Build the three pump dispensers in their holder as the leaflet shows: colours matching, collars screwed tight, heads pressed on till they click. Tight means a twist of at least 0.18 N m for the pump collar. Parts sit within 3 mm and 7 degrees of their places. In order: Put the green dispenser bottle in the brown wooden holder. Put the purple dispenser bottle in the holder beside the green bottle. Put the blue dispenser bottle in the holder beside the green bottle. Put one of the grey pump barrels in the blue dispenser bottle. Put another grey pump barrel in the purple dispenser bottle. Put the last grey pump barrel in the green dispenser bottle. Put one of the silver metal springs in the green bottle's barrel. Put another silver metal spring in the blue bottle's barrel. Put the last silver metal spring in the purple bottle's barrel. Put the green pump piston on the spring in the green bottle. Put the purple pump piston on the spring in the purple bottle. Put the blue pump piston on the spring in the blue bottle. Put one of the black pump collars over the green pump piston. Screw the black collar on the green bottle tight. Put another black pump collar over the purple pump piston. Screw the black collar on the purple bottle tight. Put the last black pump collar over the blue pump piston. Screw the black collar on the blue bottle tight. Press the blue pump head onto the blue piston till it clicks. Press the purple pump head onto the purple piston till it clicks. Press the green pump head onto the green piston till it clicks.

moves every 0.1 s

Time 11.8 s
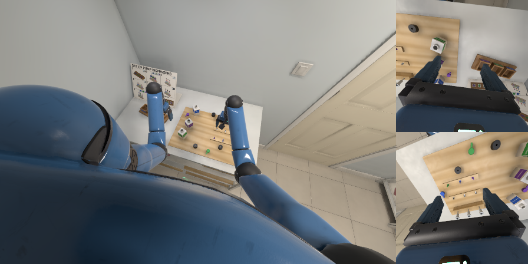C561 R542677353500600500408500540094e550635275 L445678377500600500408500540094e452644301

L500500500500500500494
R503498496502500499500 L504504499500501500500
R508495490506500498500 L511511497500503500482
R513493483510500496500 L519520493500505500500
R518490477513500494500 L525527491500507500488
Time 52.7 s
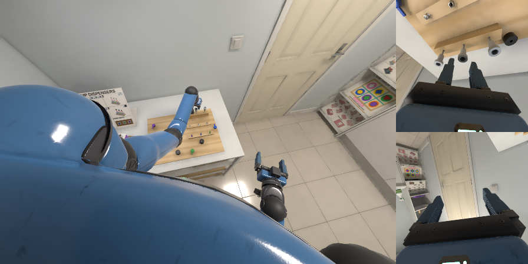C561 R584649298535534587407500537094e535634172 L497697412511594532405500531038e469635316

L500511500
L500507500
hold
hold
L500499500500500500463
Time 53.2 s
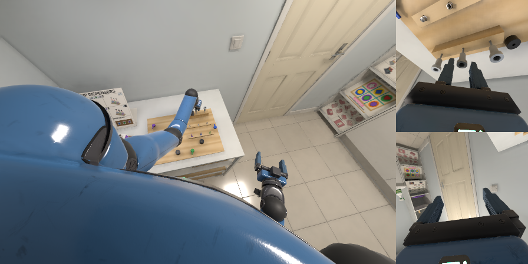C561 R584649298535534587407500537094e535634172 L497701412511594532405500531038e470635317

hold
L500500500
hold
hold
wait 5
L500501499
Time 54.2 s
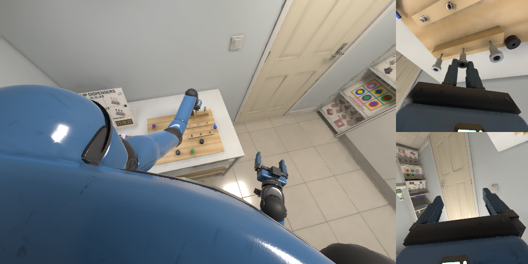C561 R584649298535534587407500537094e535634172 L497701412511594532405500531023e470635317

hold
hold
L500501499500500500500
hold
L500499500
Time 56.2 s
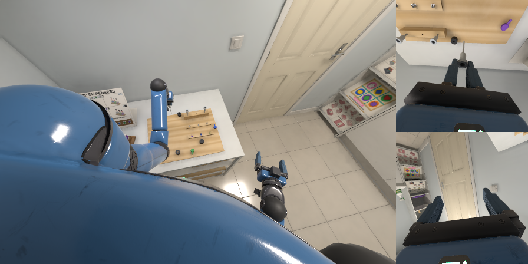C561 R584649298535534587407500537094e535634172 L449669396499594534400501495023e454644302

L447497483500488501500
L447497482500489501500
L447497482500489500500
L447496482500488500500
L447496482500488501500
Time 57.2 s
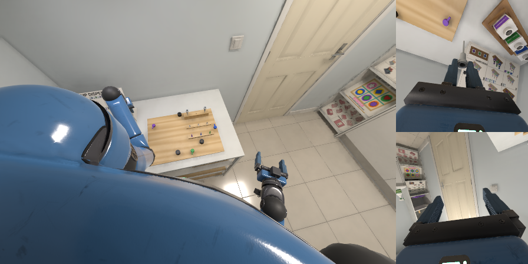C561 R584649298535534587407500537094e535634172 L394666377485594531411500455023e438645296

L448496482500488500500
L448495482500489500500
L448496482500489501500
L448496482500488501500
L448496482500488500500
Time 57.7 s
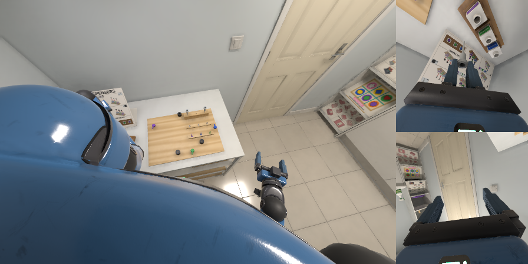C561 R584649298535534587407500537094e535634172 L365663367479594527423500437023e427641298

L448496481500489500500
L448495481500489501500
L448495482500488501500
L449497482500488501500
L454503483500490500500
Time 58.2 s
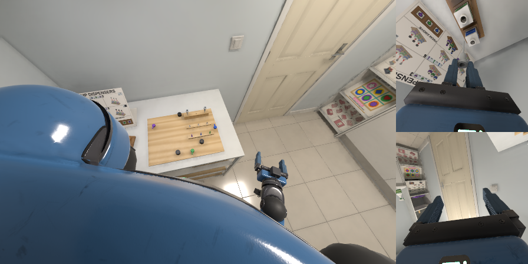C561 R584649298535534587407500537094e535634172 L333662356473594521440500420023e412633299

L461509486500491500500
L477515492
L493517498
L501513500
L502508501
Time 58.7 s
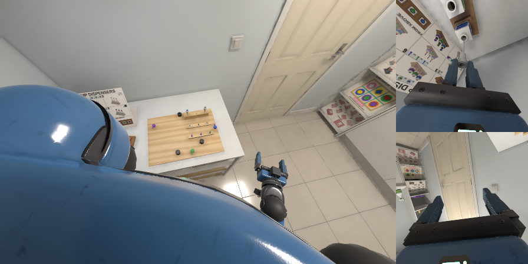C561 R584649298535534587407500537094e535634172 L325669353472594519445500417023e407630299

hold
L501502500
hold
hold
hold
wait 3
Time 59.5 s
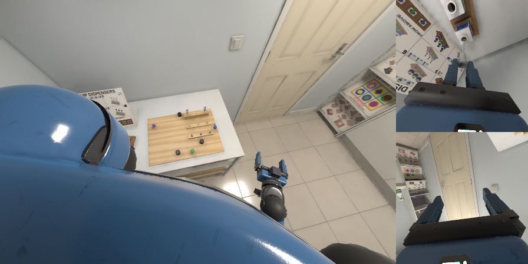C561 R584649298535534587407500537094e535634172 L325670353472594519445500417023e407630298

hold
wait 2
L500507501499500500500
L500514502
L500520501
L500523500
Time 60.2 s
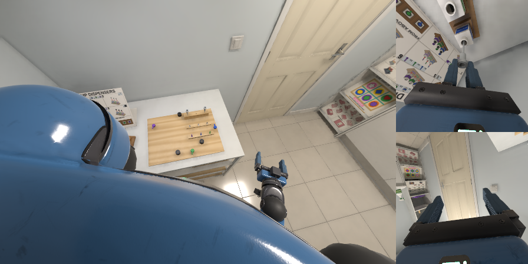C561 R584649298535534587407500537094e535634172 L325676353472594518445500417023e407630299

L500524500
L500524500
L500524500
L500523500
L500521500
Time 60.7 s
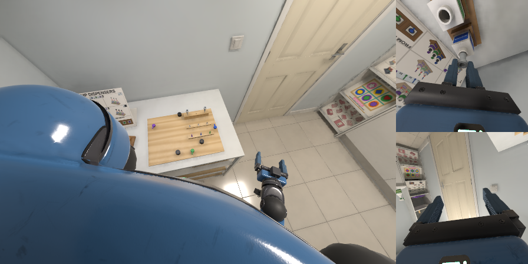C561 R584649298535534587407500537094e535634172 L325689354472594518445500417023e408631298

L500519500
L500513500
L500507500
hold
hold
hold
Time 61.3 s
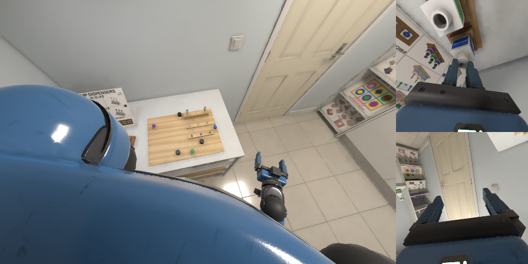C561 R584649298535534587407500537094e535634172 L325696354472594518445500417023e407631299

L500500499500500500515
hold
hold
hold
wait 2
L501498500
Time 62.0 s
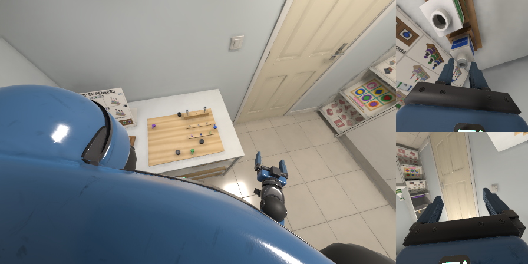C561 R584649298535534587407500537094e535634172 L325696353472594518445500417038e408631298

L501487500
L503477502
L520480507500504500500
L538489513500508500500
L549497516500509500500
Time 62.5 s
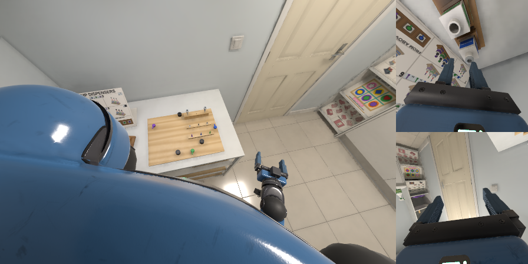C561 R584649298535534587407500537094e535634172 L331688355472594520441500419038e414635297

L552501518500510500500
L553503518499511499500
L553503518500511499500
L552503518500510499500
L552503517500510500500
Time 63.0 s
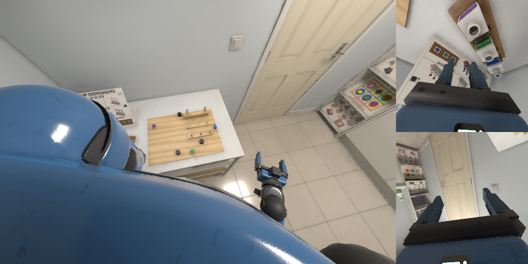C561 R584649298535534587407500537094e535634172 L359688365477594524427500432038e430643294

L552503518500511500500
L553503518500511499500
L553503518500511499500
L553503517500510500500
L552502517500510500500
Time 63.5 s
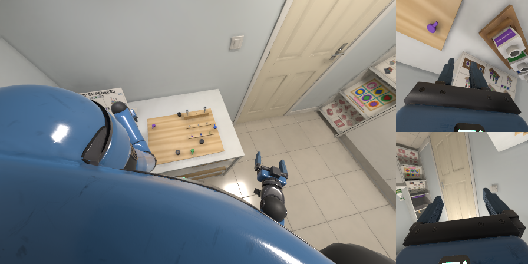C561 R584649298535534587407500537094e535634172 L391690376482594528414499449038e441647291

L552502517500511499500
L552502518501511499500
L552503518501510500500
L552503517500510500500
L553502517500511499500
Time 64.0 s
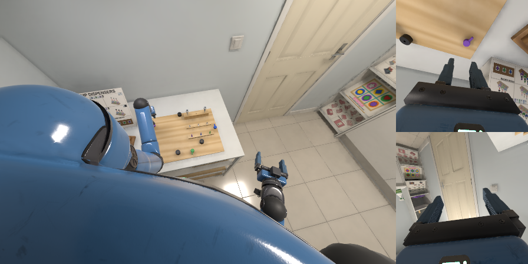C561 R584649298535534587407500537094e535634172 L420691385488594532406499467038e449648291

L553502517500511499500
L552502517500511499500
L552502517500511499500
L552502517501510500500
L552502518501510500500
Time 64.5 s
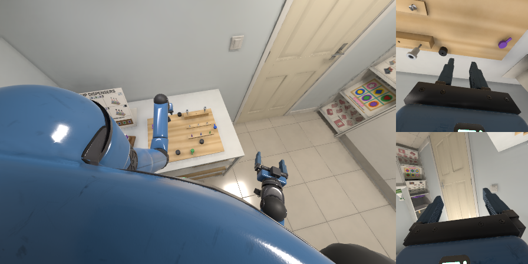C561 R584649298535534587407500537094e535634172 L449693395495594534401499487038e455647296

L552502517500511499500
L552502517500511499500
L552502517500510500500
L552502517500510500500
L552502517500511499500
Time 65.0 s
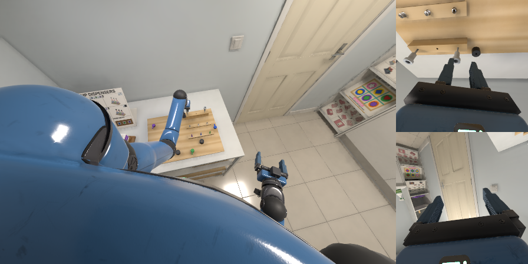C561 R584649298535534587407500537094e535634172 L479694404502594534400499507038e463642306

L552502516500511499500
L552501516501510500500
L550501516501510500500
L547501515500510499500
L535501511500507499500
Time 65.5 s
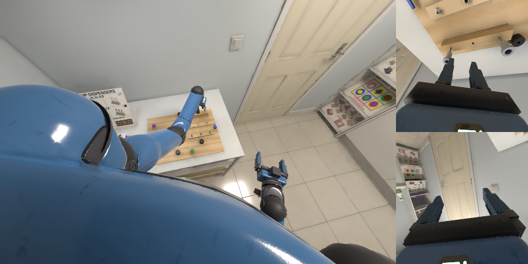C561 R584649298535534587407500537094e535634172 L504695413508594533403499525038e475632319

L523500507500504499500
L513500504500503500500
L507500502500502500500
L503500501
hold
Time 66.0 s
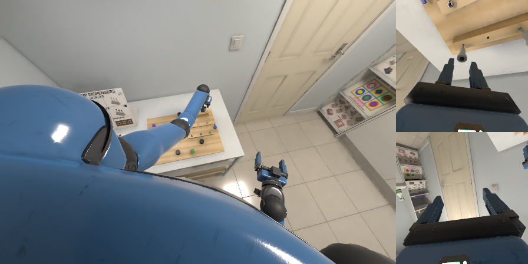C561 R584649298535534587407500537094e535634172 L514696416510594532405500531038e479628323

L501499500
hold
hold
hold
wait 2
L500507500
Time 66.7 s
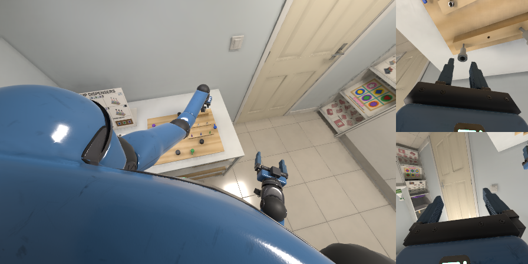C561 R584649298535534587407500537094e535634172 L514696416510594532405500531038e479628323

L500513500
L500512500
L500507500
L500503499
hold
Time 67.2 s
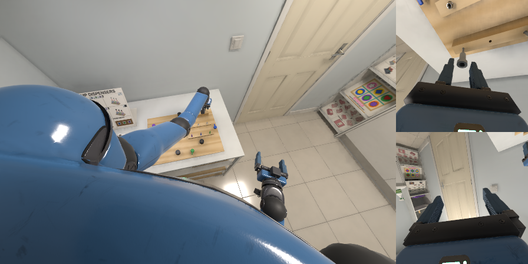C561 R584649298535534587407500537094e535634172 L514701416510594532405500531038e479626324

L500500499501501500462
hold
L500500500500500500500
L500499501
hold
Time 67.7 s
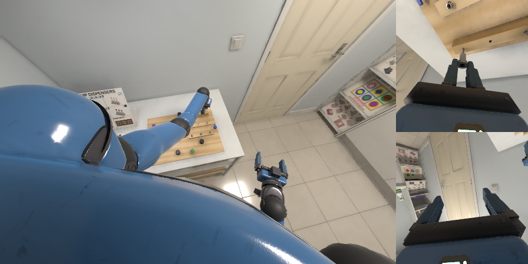C561 R584649298535534587407500537094e535634172 L514701416511594532405500532023e479627324

hold
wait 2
L500488500
L500475500
L500467500
L496466497500499500500
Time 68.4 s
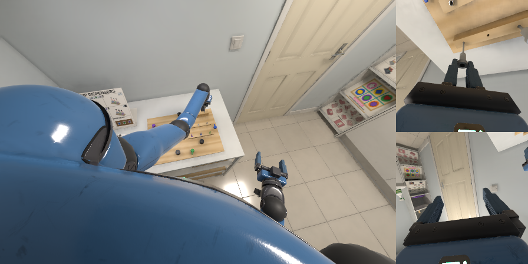C561 R584649298535534587407500537094e535634172 L514691416511594533405500532023e478629322

L481473489500496500500
L465483481499493500500
L456491476499491500500
L452494474500490500500
L451496473500490500500
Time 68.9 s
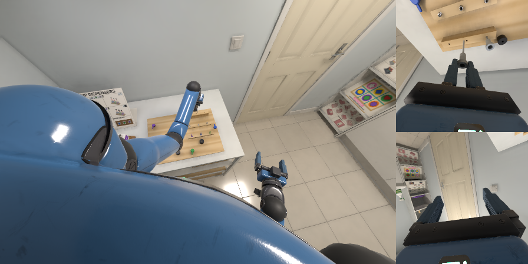C561 R584649298535534587407500537094e535634172 L499682407507594534402500521023e469639310

L451497473499490500500
L451497473499489501500
L452497474500489501500
L451496474500490500500
L450496474500490500500
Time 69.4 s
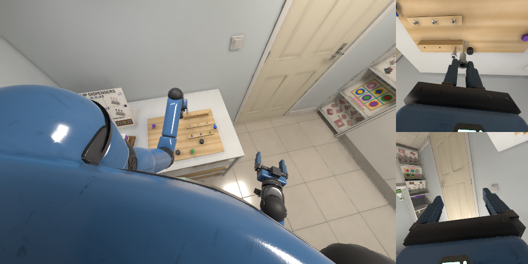C561 R584649298535534587407500537094e535634172 L470679391501594535400501500023e459647295

L450496475499489501500
L450496476499489501500
L450497477500490500500
L450496478500490500500
L449496478499489501500
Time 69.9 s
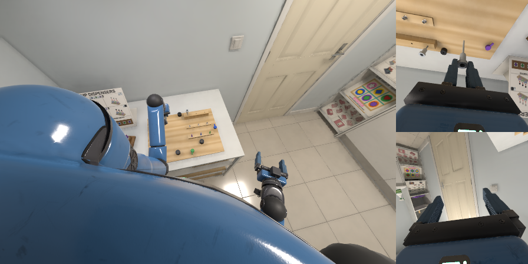C561 R584649298535534587407500537094e535634172 L443677378494594534402501481023e454650284

L448496479499489501500
L448496480500489501500
L448496480500489501500
L448496481500489500500
L448495483500489500500
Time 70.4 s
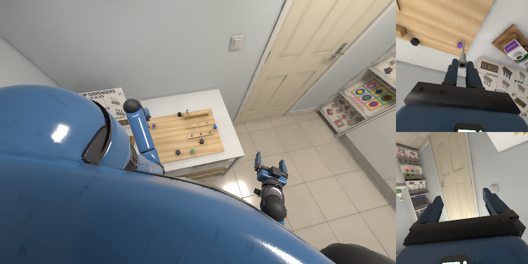C561 R584649298535534587407500537094e535634172 L414674367487594532408501461023e450650280

L447495483499489501500
L447495483499489501500
L447495484500489501500
L447496484500489501500
L449495484500490500500
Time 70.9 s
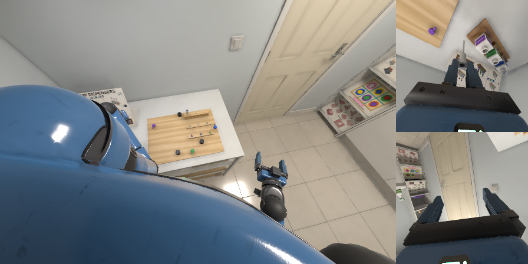C561 R584649298535534587407500537094e535634172 L388672359481594529416500445023e442649284

L454495485499491500500
L466497489499493501500
L477498493500495501500
L487498496500497501500
L493498498500498500500
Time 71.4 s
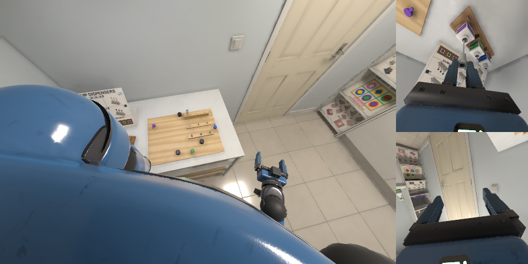C561 R584649298535534587407500537094e535634172 L369670352477594526425500434023e435647286

L497499499
L498500499
hold
hold
hold
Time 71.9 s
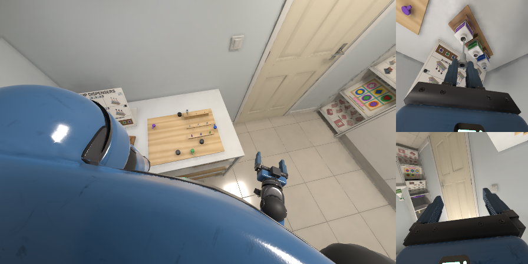C561 R584649298535534587407500537094e535634172 L367670352477594526425500434023e434647287

hold
hold
L501506501
L502514501
L501520501500500501500
L500523500
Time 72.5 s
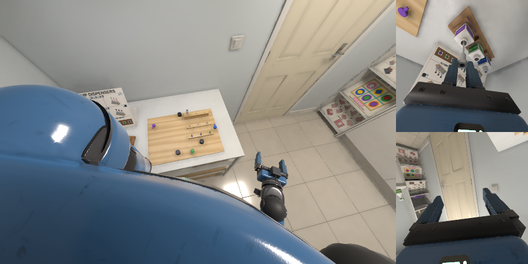C561 R584649298535534587407500537094e535634172 L368676353477594525425500434023e436647285

L500524500
L500524500
L501525499
L500524499
L500522500
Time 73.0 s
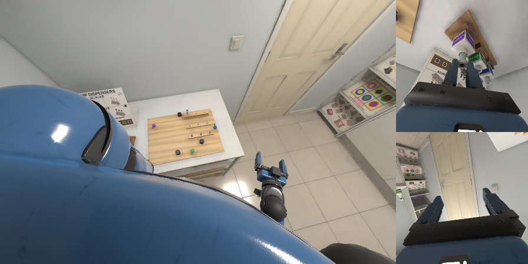C561 R584649298535534587407500537094e535634172 L368689352477594526425499434023e438648283

L500519500
L500513500
L500508499
hold
hold
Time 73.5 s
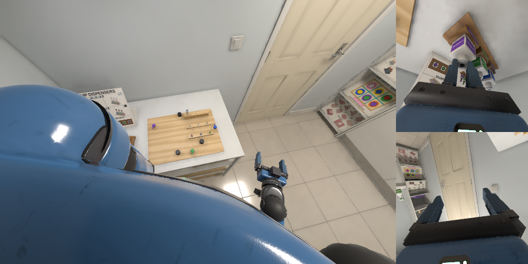C561 R584649298535534587407500537094e535634172 L368696352476594526425499434023e439649282

L500500500
hold
hold
L500500500500500500515
hold
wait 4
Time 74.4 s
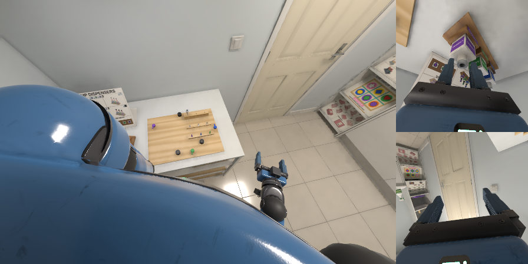C561 R584649298535534587407500537094e535634172 L368696352477594526425499434038e439649282

L500493500
L501481500
L510477506500502500500
L528485514499505499500
L542494521498508499500
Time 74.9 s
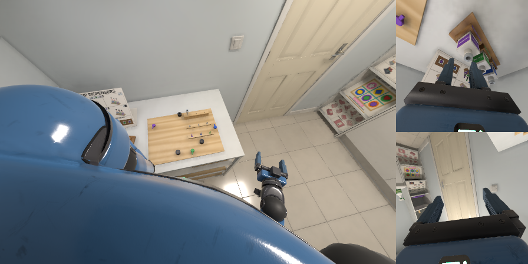C561 R584649298535534587407500537094e535634172 L374688355478594526423499436038e440649283

L548500524498510499500
L549503525498510498500
L549505525498510498500
L548505524498510498500
L549504524498510498500
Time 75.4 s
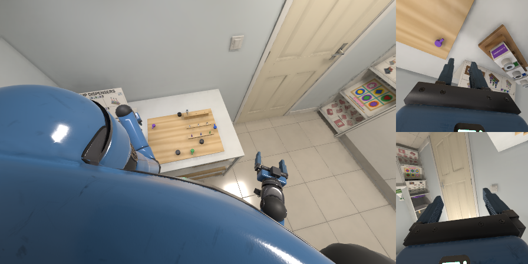C561 R584649298535534587407500537094e535634172 L400690369485596525412499452038e446649285

L549504524498510498500
L549504524498510498500
L549503525499510499500
L549504525499510499500
L549504524498510499500
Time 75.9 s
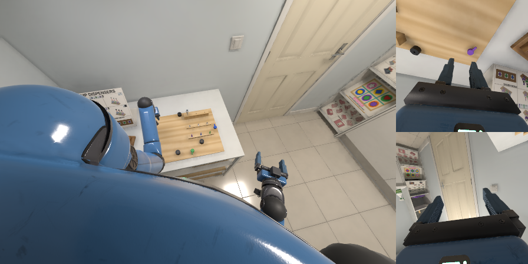C561 R584649298535534587407500537094e535634172 L427692382491597524405499469038e450648291

L549503524498510499500
L549504524498510499500
L548504524498510499500
L548503524498510499500
L549503524498510499500
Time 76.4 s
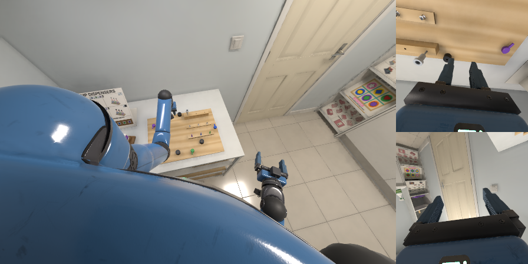C561 R584649298535534587407500537094e535634172 L452694394496598521401499486038e456644304

L548503523498510499500
L546503522498509499500
L538502519499508499500
L526501513500506499500
L516501508500503499500
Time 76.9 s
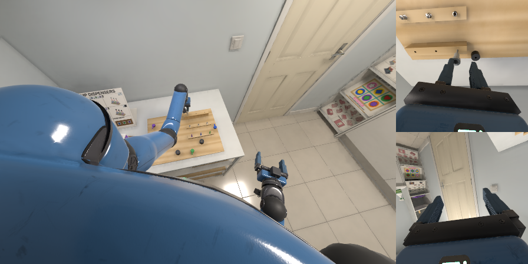C561 R584649298535534587407500537094e535634172 L476696406500598518400499504038e464636316

L509500504500502499500
L504500502
L502500501
hold
hold
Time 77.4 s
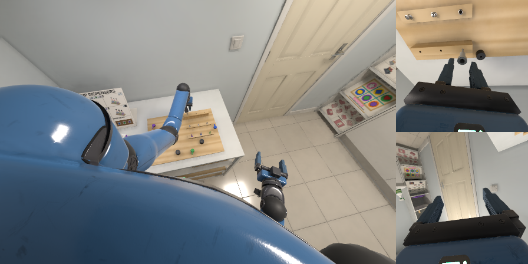C561 R584649298535534587407500537094e535634172 L480696408501598518400500506038e465635319

hold
hold
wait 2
L500507500
L500513501
L500511501
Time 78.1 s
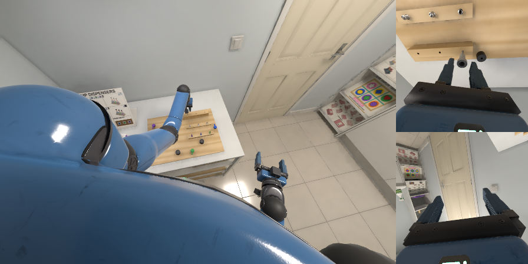C561 R584649298535534587407500537094e535634172 L479700408501598518400500505038e465634319

L500506500
L500503499
hold
L500500500
L500500500500500500462
hold
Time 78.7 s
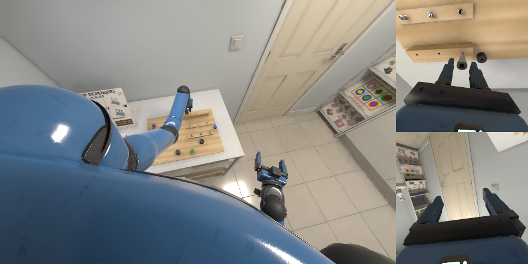C561 R584649298535534587407500537094e535634172 L479701408501598518400500505038e465634319

hold
hold
hold
hold
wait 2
L500488500
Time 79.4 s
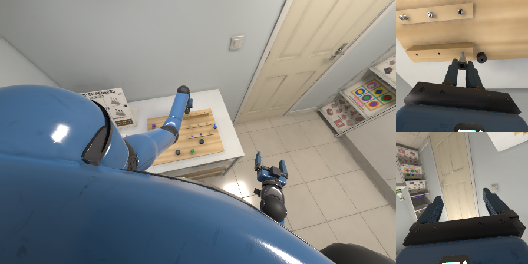C561 R584649298535534587407500537094e535634172 L479701408501598518400500505022e465634319

L500476500
L500468500
L497466499
L483471493499497500500
L467479486499493500500
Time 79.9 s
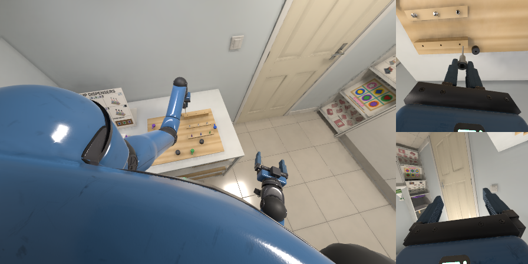C561 R584649298535534587407500537094e535634172 L474684406501598518400500502022e463635317

L457486482500490500500
L452490481500489501500
L451492480499489501500
L452492479499489500500
L452492479500489500500
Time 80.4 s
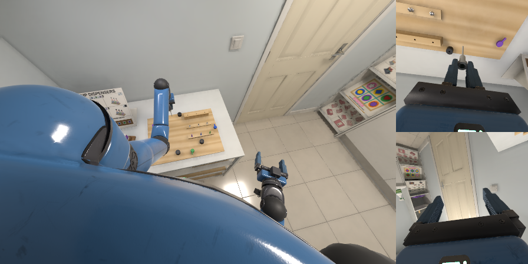C561 R584649298535534587407500537094e535634172 L449679395497598517402501482022e455641308

L452492480500489500500
L452492480500489501500
L452492480499489501500
L451492480499489500500
L452492480500489500500
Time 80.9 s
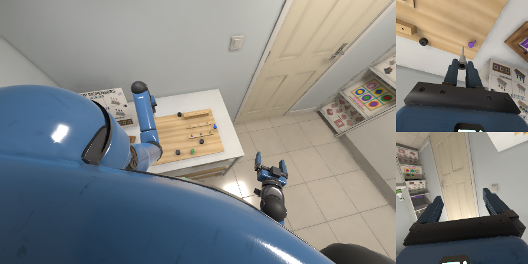C561 R584649298535534587407500537094e535634172 L424675385494599516407501464022e447644302

L452491480500489501500
L453491480500489501500
L452491480500489500500
L452492480500489500500
L452492480499489500500
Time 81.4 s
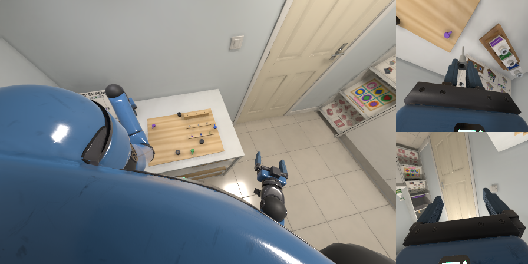C561 R584649298535534587407500537094e535634172 L395670373491598515418501443022e438643300

L452491480499489501500
L452491480500489501500
L453491479500489500500
L452491480500489500500
L452491480500489501500
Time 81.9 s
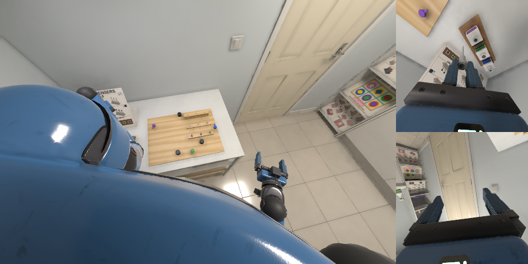C561 R584649298535534587407500537094e535634172 L369665362488598512432501427022e426640300

L452491480500489501500
L454493480500490500500
L460501482500491500500
L468509486500492501500
L482514492
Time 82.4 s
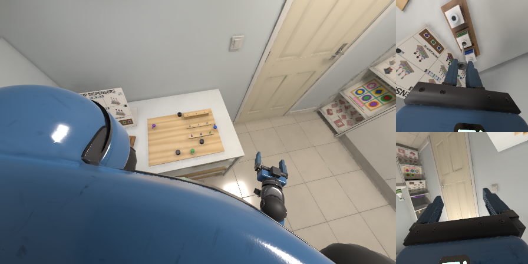C561 R584649298535534587407500537094e535634172 L347666352486598510445501417022e415635300

L495515498
L501511500
L501506501
L501504500
hold
